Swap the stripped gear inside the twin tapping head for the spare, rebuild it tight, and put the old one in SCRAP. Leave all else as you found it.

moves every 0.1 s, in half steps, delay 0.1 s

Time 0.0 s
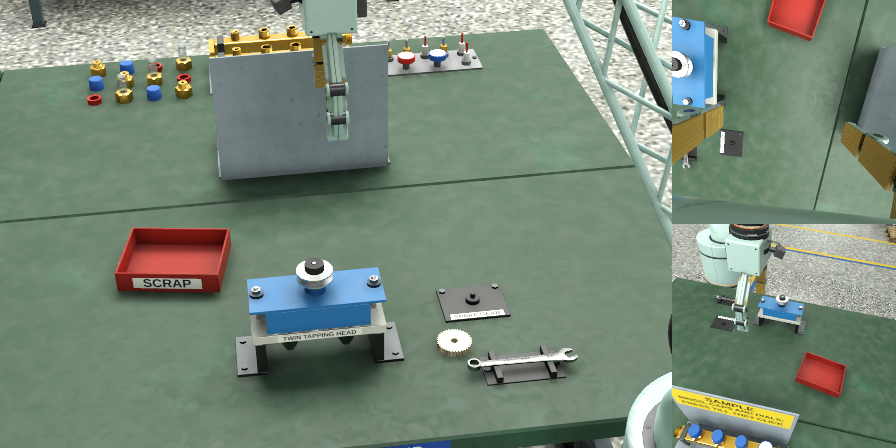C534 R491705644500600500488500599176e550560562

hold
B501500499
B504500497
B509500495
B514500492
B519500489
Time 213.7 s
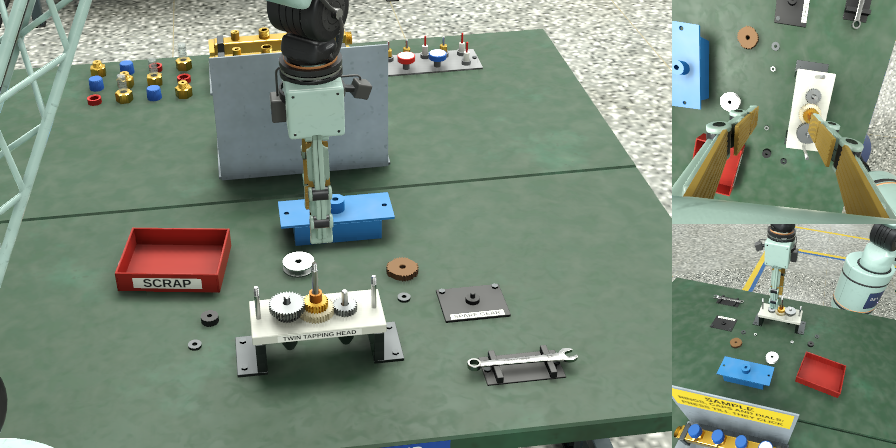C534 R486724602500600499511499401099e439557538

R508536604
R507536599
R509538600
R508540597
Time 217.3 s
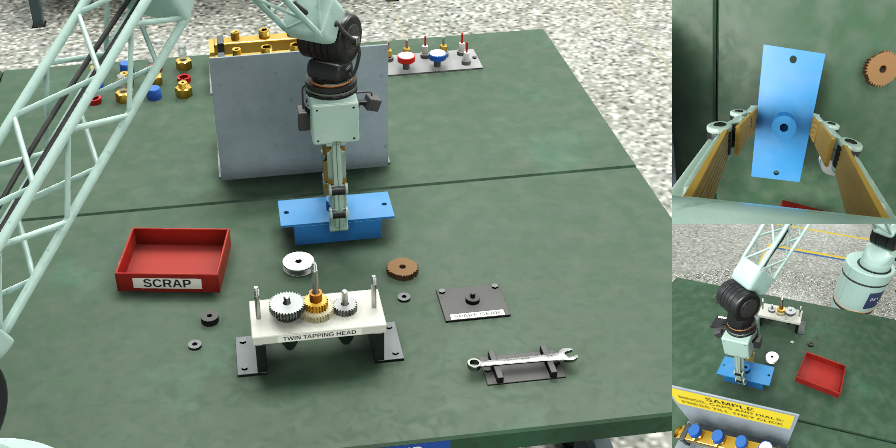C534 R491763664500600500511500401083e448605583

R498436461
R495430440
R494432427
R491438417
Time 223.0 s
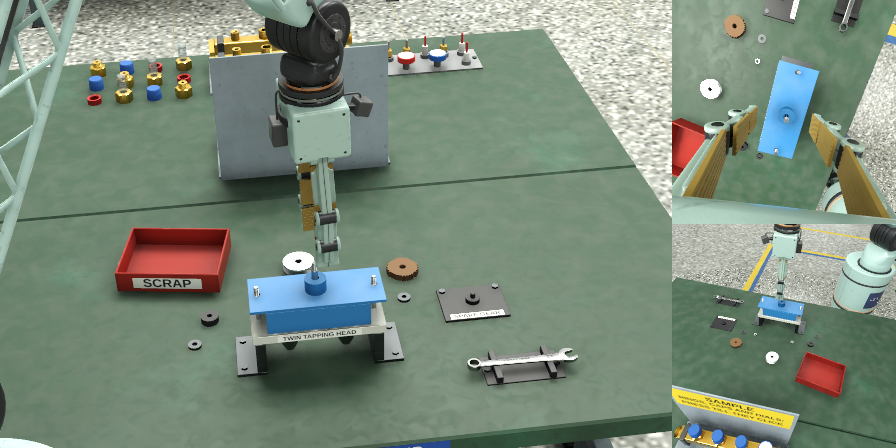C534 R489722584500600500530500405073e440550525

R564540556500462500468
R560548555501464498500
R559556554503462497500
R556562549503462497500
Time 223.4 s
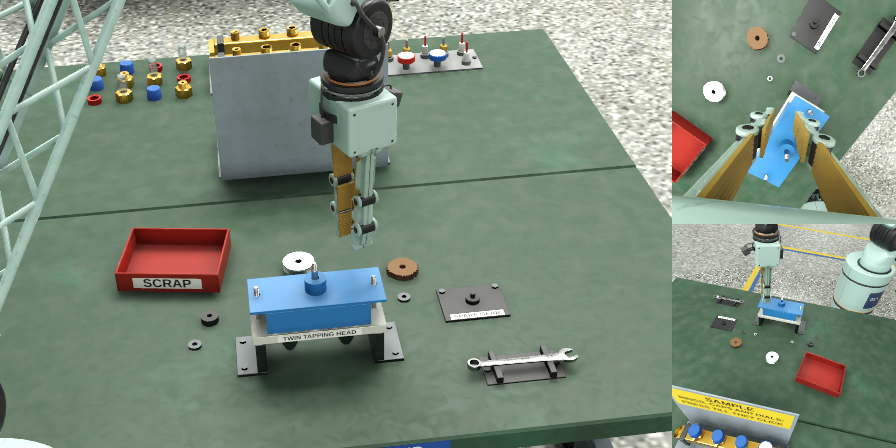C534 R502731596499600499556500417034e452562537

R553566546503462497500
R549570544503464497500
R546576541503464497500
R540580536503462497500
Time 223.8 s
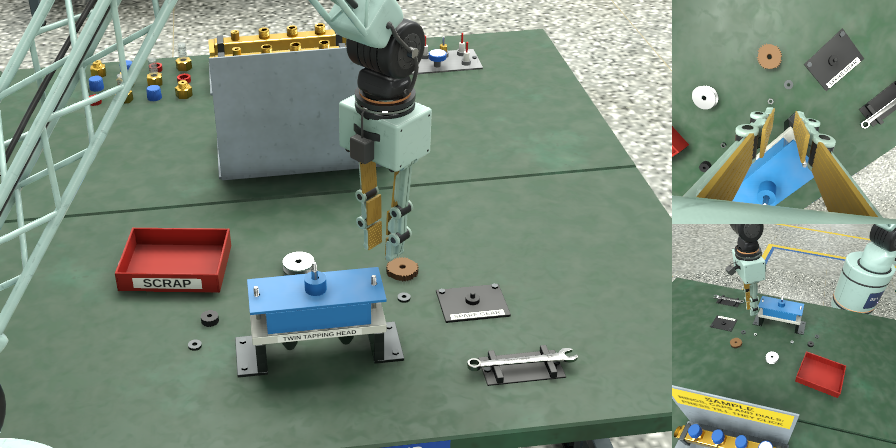C534 R514745606499600499577500436034e463576547

R531580527503462497500
R521570519503464497500
R511554511503464497500
R505534504503470497500
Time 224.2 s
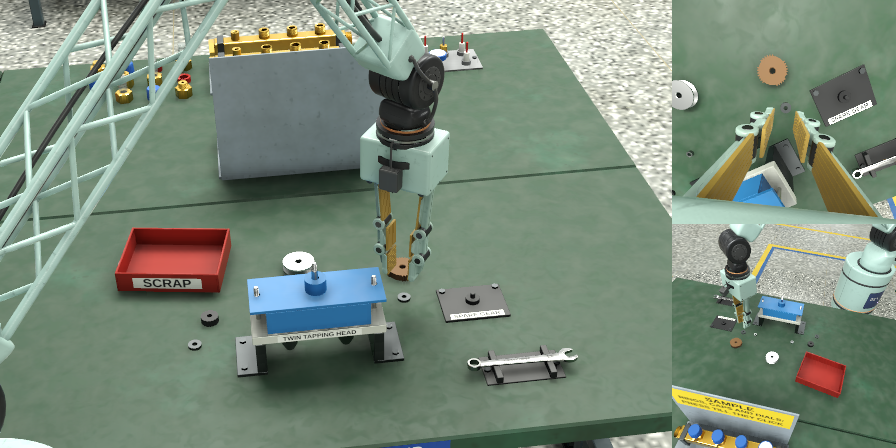C534 R520760611499600499592501460034e469588554

hold
hold
hold
R500518500
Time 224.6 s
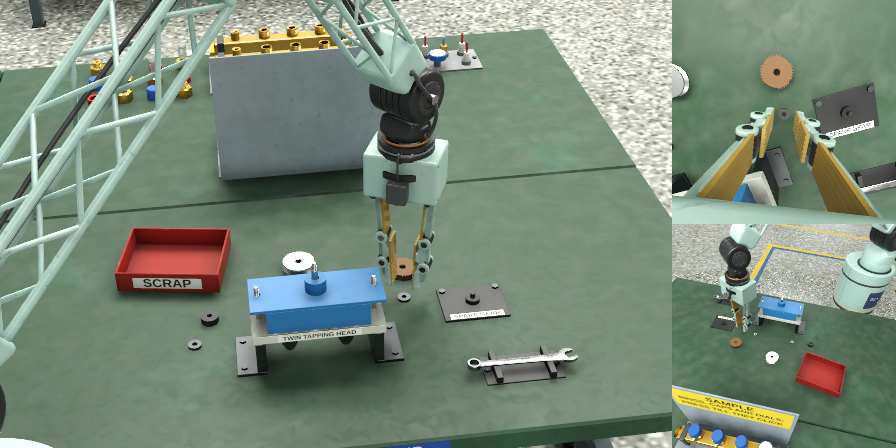C534 R520763611500600500595500469034e470588555

R499536497
R499542497
R500534500
R500520500
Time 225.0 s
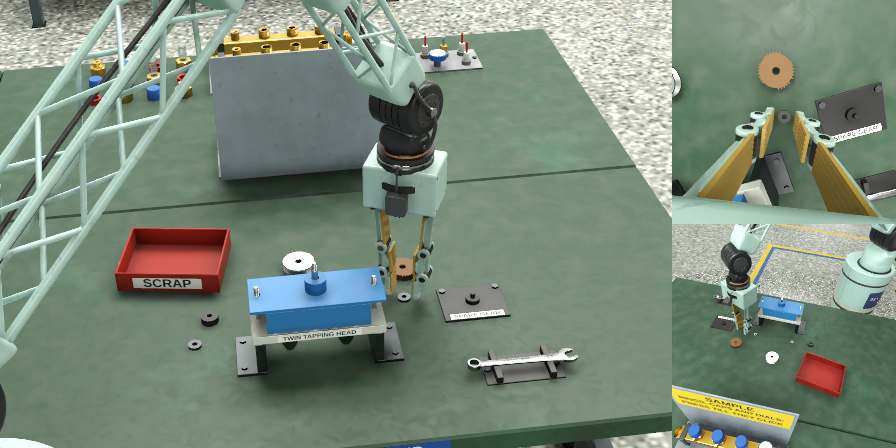C534 R520770611500600500595500469034e472593557

R500508500
hold
hold
R500500500500500500466
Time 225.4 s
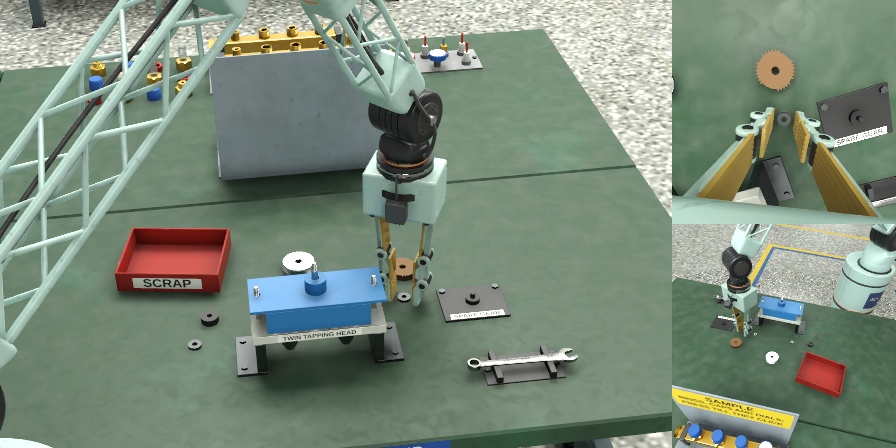C534 R520772611500600500595500469034e472594558

hold
hold
hold
hold
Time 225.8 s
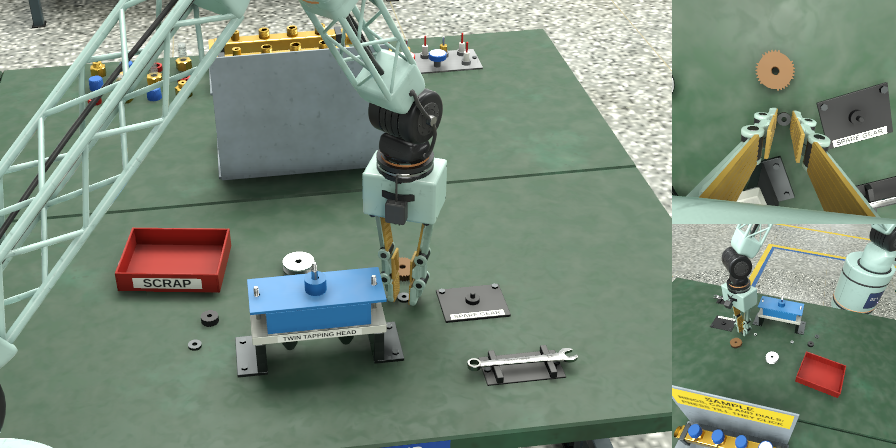C534 R520772611500600500595500469021e472594558

hold
R500498500
R500488500
R498474499500498500500
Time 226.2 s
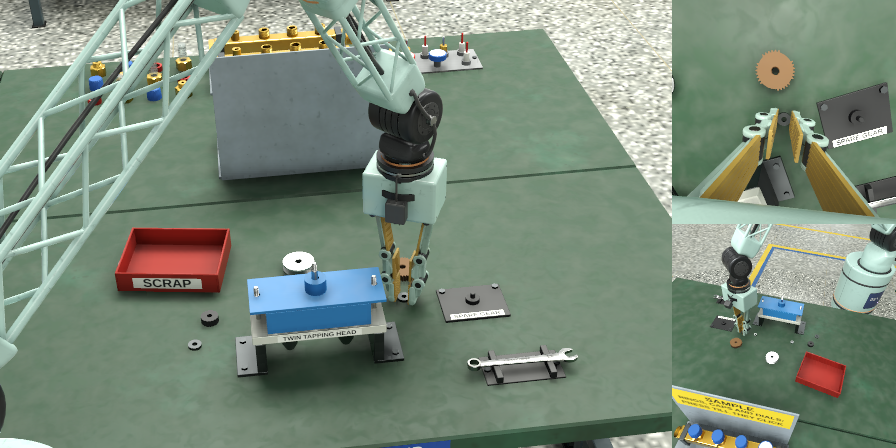C534 R520771611500600500595500469020e472593557

R499448497500494500500
R498424493500488500500
R493410485499486502500
R488408474499486502500
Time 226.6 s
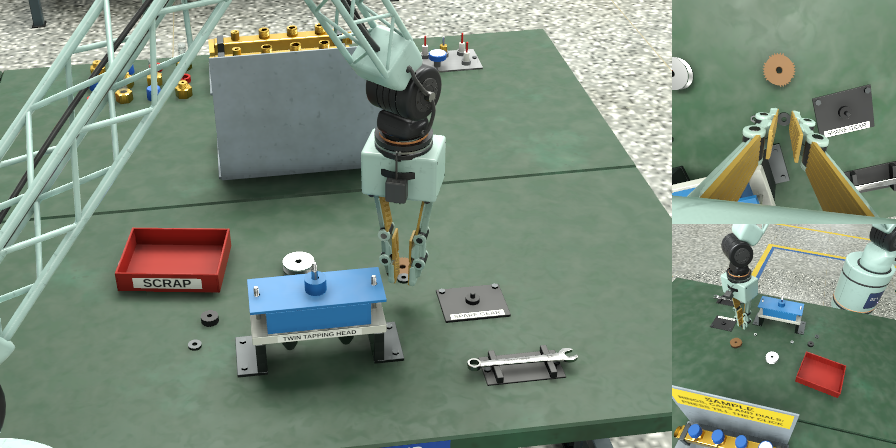C534 R519756610501600501597500476020e467583551

R484412462497484501500
R479418449497484501500
R472432438497484501500
R468444428497484503500
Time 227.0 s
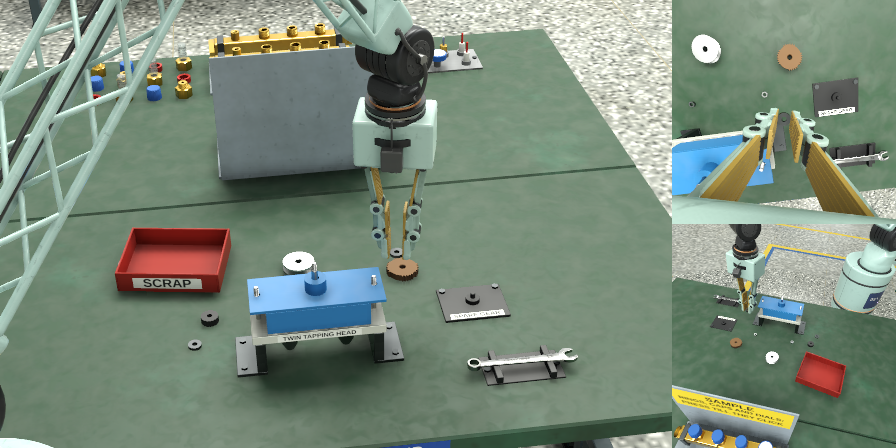C534 R515738599501600502599499488020e459567539

R465462423497486503500
R468478421497486503500
R474496439497484503500
R483506459495486502500
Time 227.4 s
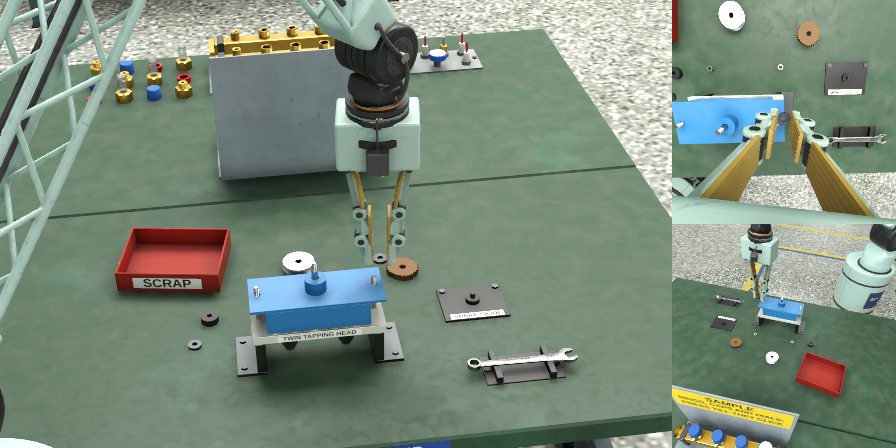C534 R508733583501600502600499500020e454558528

R493510480495492502500
hold
hold
hold
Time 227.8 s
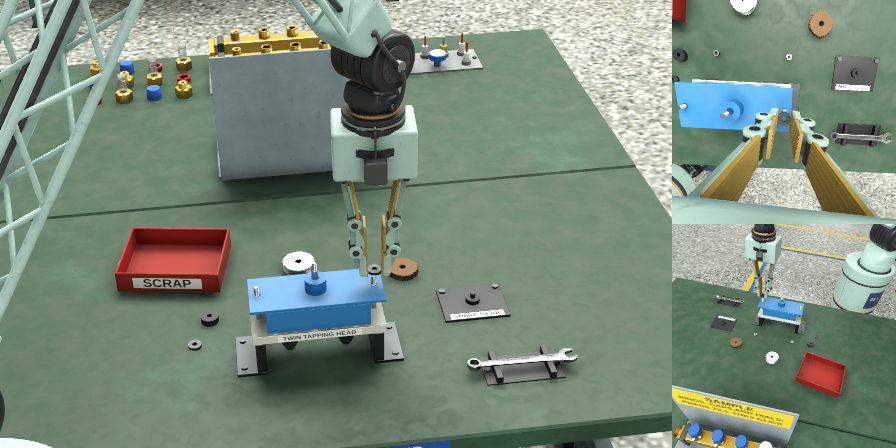C534 R507734581500600500600500503020e454558528

R498508506
R496516509
R497516507
R499510504501500498500
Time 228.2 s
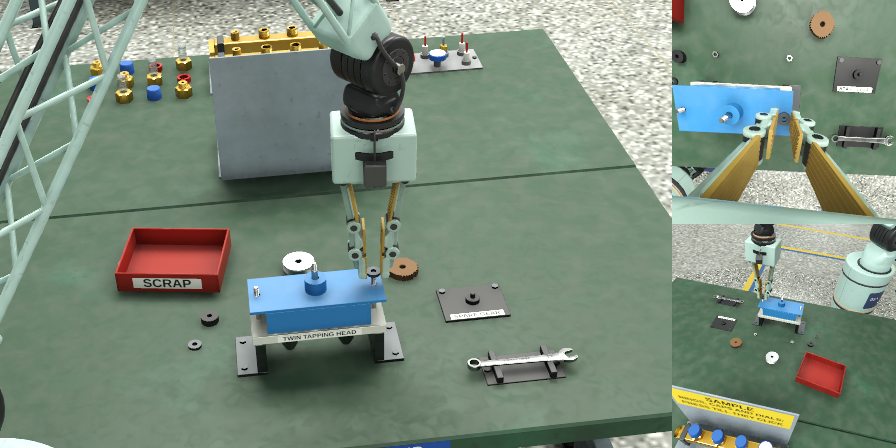C534 R507736582500600500600500503020e455560530

R500508500
R500512500
R500516500
R500518500
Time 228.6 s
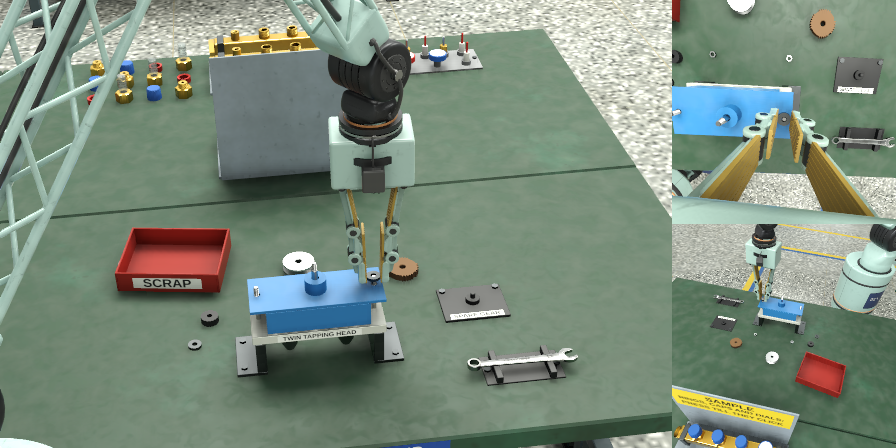C534 R507739582500600500600500503020e456561531

R500516500
R500510500
hold
hold
R500502500500500500514
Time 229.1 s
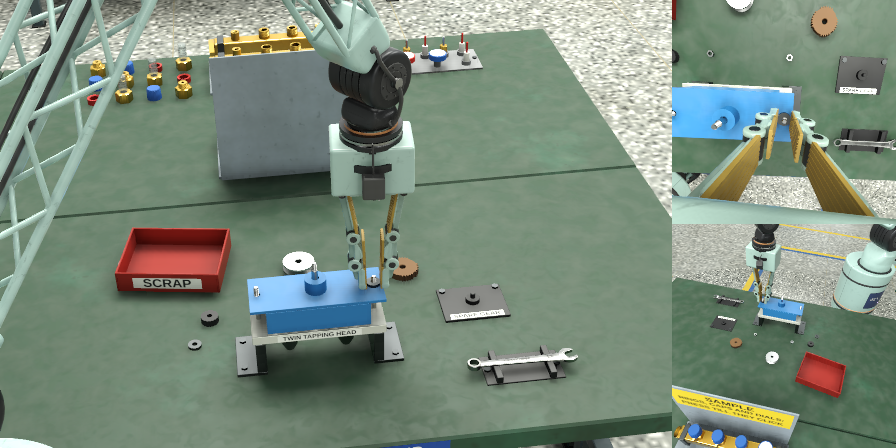C534 R507741582500600500600500503020e457562532

hold
hold
hold
hold
hold
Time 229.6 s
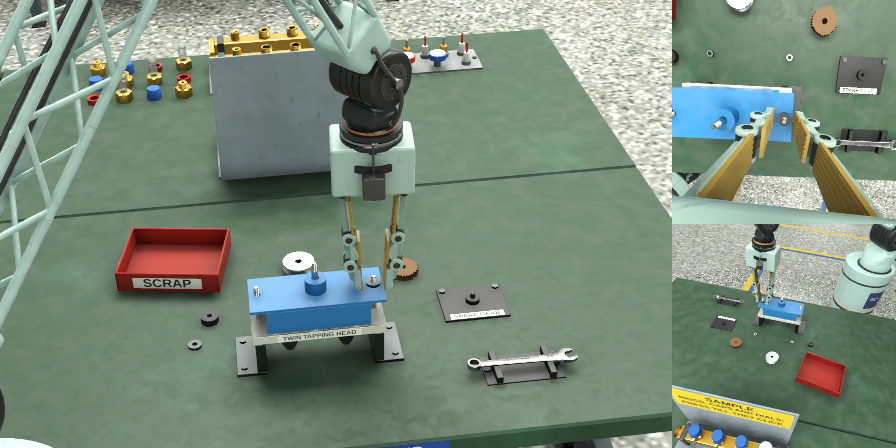C534 R507741582500600500600500503034e457562532

R500496500
R502486501
R500476500
R500468500
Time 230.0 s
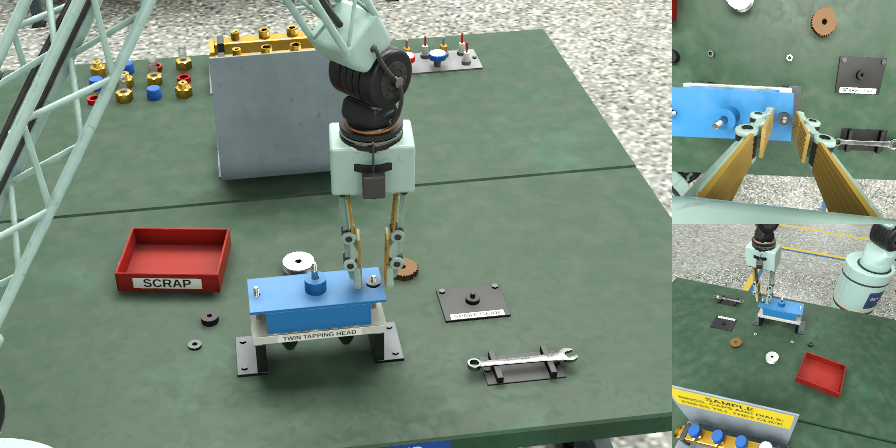C534 R507739582500600500600500503034e455560531

R499470515500502500489
R498478538500508500500
R496498567499512502500
R494518588499514502500
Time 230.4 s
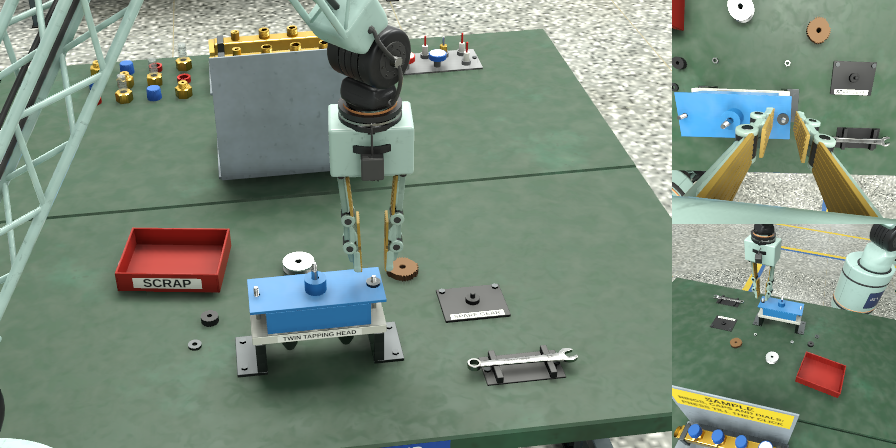C534 R506733588500600500600500499024e453560533

R497544593500514500500
R495570580501514498500
R498590557503514499500
R499600536504512500500
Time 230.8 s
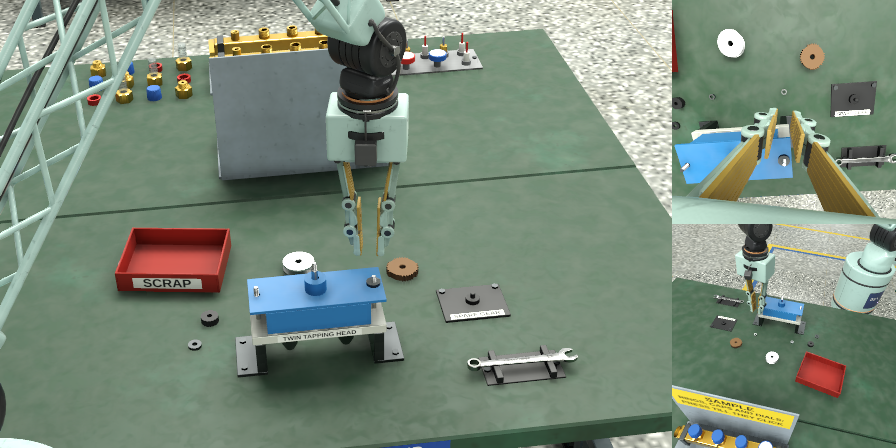C534 R505745606500600498599500488023e457573548

R499590519504512500500
R497570507505514498500
R500542500503510497500
R501516498503504499500
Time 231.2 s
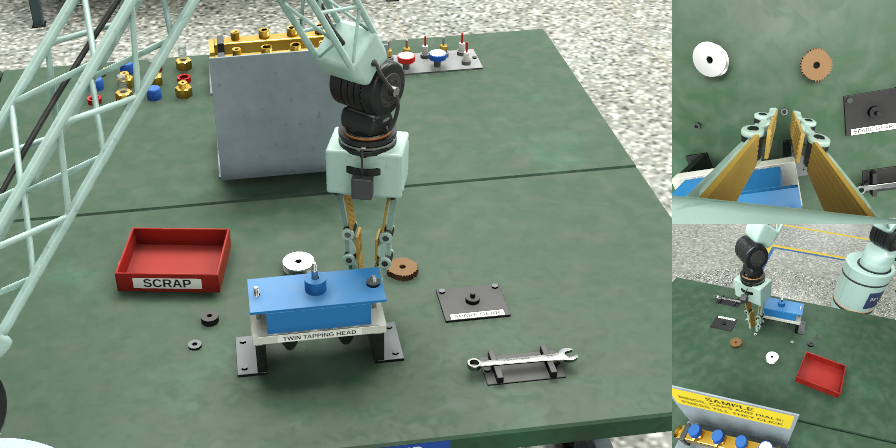C534 R505762610500600499598500479023e462583556

hold
hold
hold
R499518497
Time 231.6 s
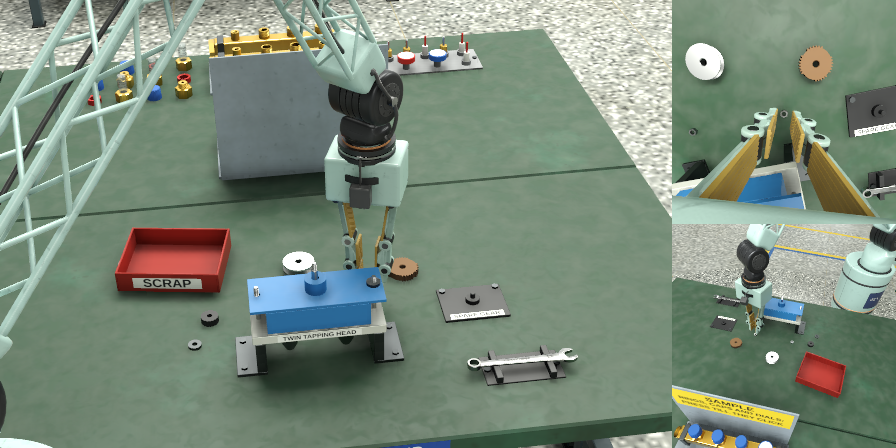C534 R505763610500600500598500478023e462583556

R499534497
R500544500
R502538501
R500524500
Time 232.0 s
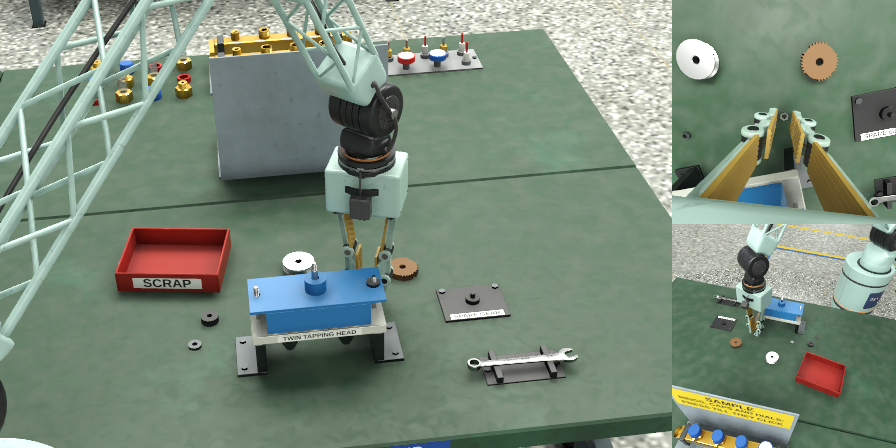C534 R505770609500600500598500478023e464588559

hold
hold
R499500502500500500477
hold
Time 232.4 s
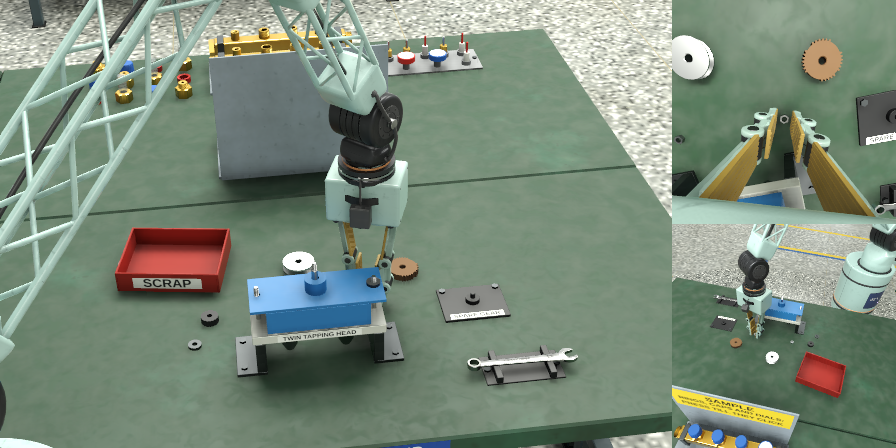C534 R505772609500600500598500478023e465589559

R502500501
hold
hold
hold
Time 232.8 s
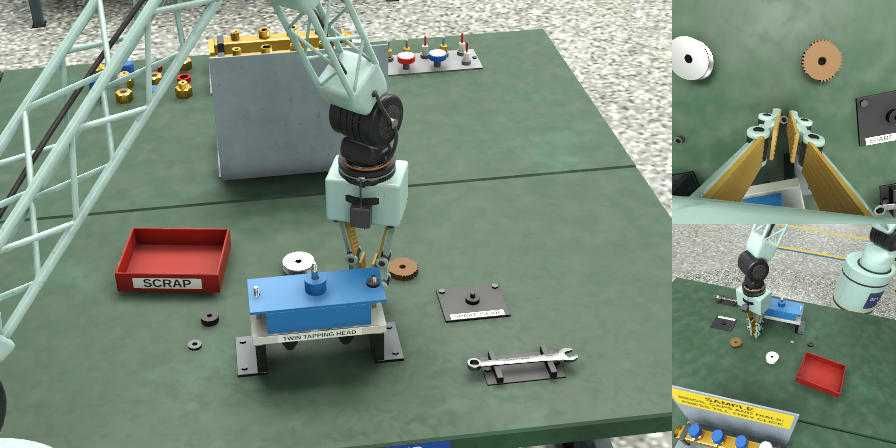C534 R505772609500600500598500478012e465589559

hold
hold
R500494500
R500482500
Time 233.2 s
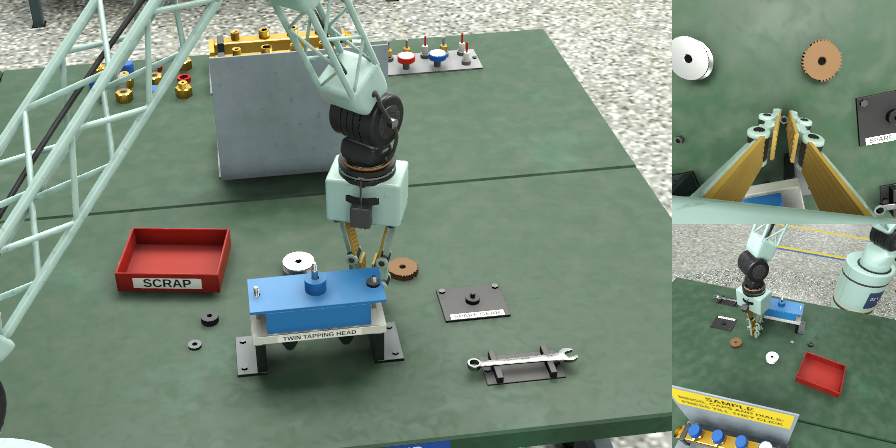C534 R505772609500600500598500478012e465588559

R498462499500498500500
R499438497500494500500
R500418494500490500500
R502408488499488502500
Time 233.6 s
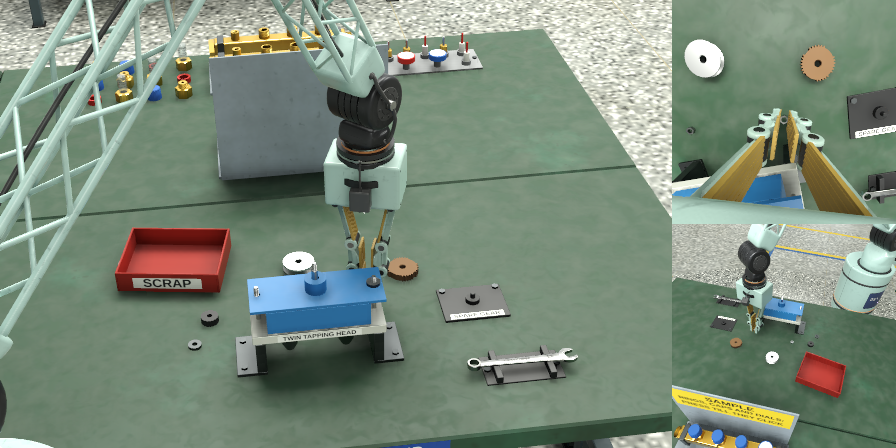C534 R505759609501600501598499482012e460580553

R502406477497488501500
R502410467497488501500
R501420451497490501500
R503434435497490501500
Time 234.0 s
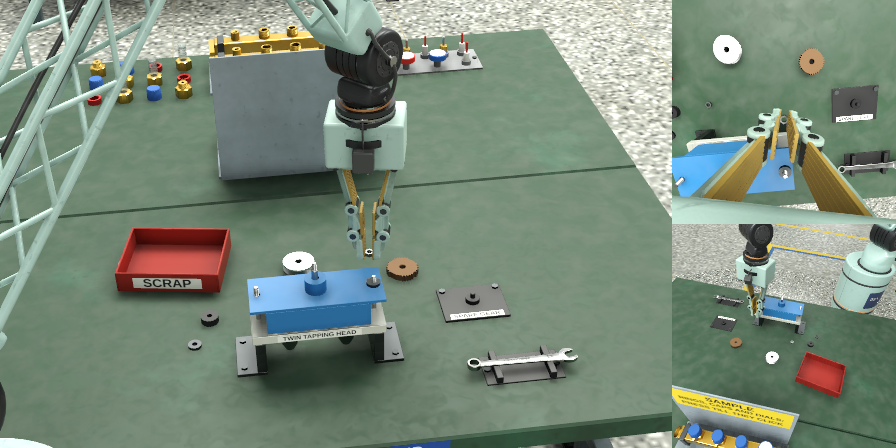C534 R505740602501600501600499491012e454566541

R506452423497488501500
R504476416497488503500
R505498425497490503500
R505508442497490501500
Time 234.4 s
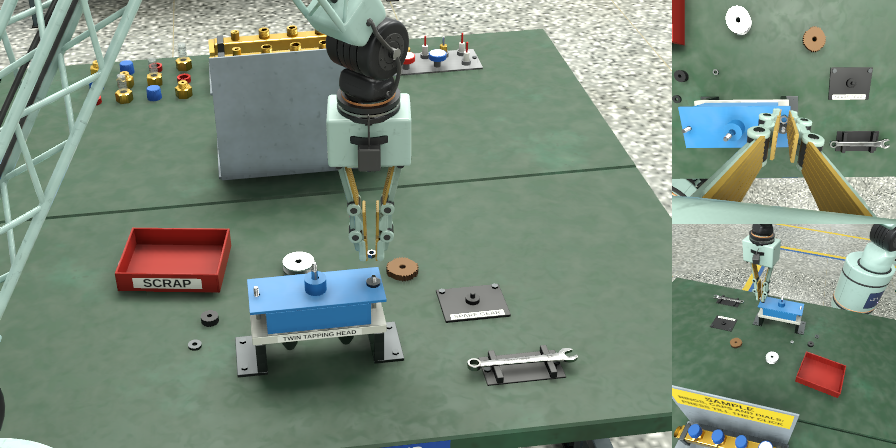C534 R506733585500600502600500499012e453558529

R503508465496492500500
R501506485496496499500
hold
hold
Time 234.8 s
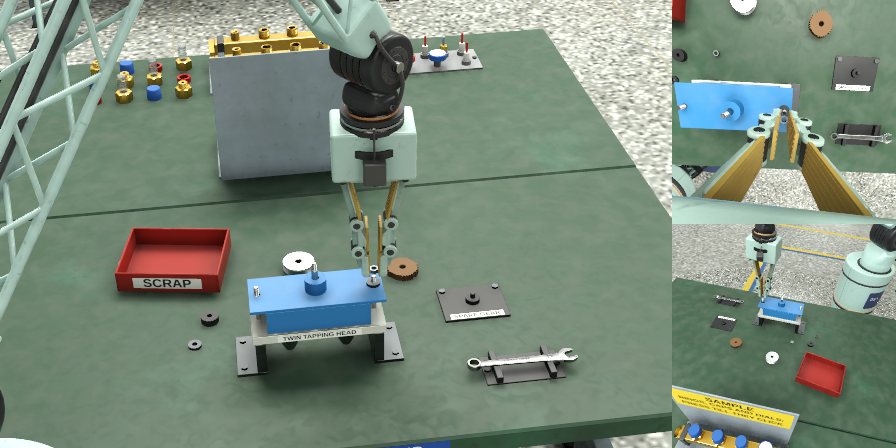C534 R507734581500600500600500503012e454558528

hold
R500510506
R500518511
R501518509
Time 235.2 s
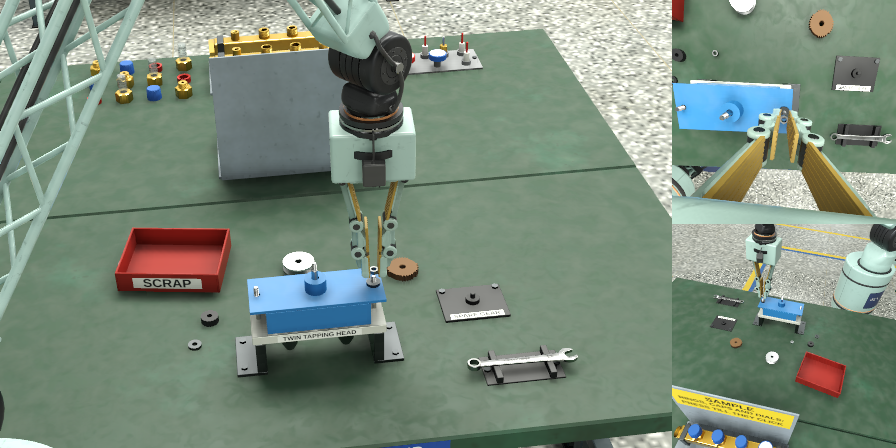C534 R507736582500600500600500503012e455559530

R499508502
R498508499
R500512500
R500512500
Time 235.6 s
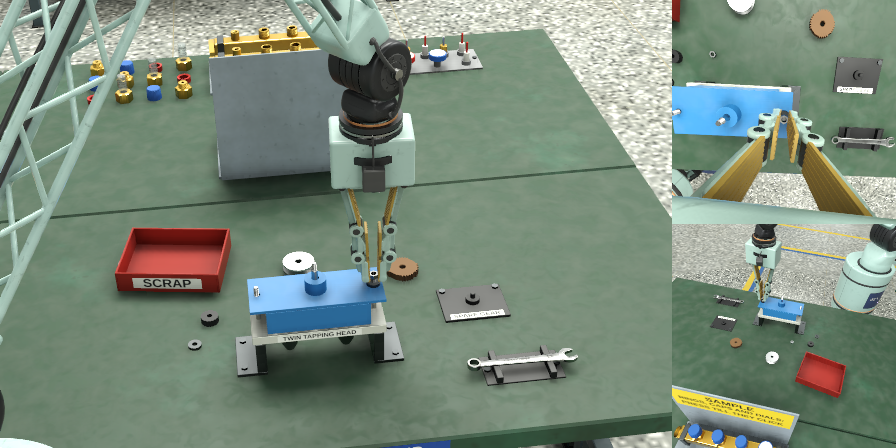C534 R507738582500600500600500503012e456560531

R500508500
hold
hold
R500506500500534500500
R500506500500568500500
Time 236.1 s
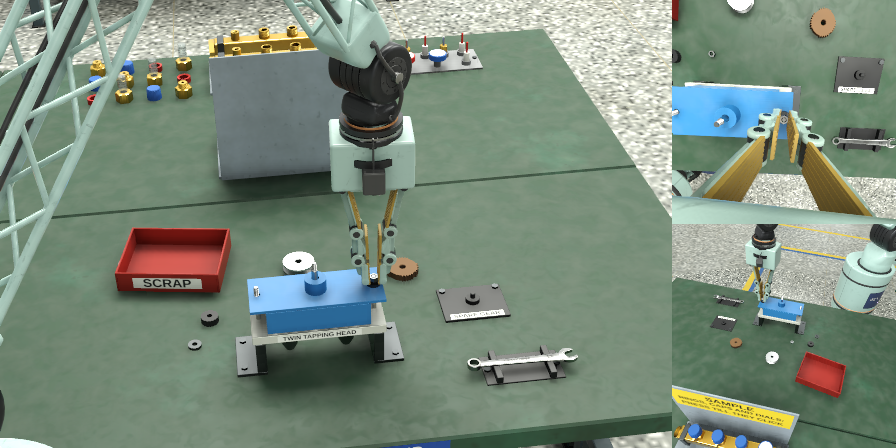C534 R507739582500600500600500500012e456561531

R500506500500582500500
R500506500502584501500
R500506500500582500500
R502506501500582500500
